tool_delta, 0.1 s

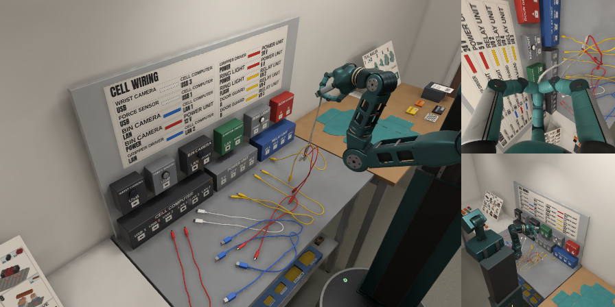R 322 528 1038, -51 71 49, 1 58 -82, 0, tips 0 -7 138, 8 5 138, -7 4 137. Base. Camera 976, 1 61 79, 100 -1 0

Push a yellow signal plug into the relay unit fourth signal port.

R494490487500500500505t500514488i481489482m518489483 B500500500
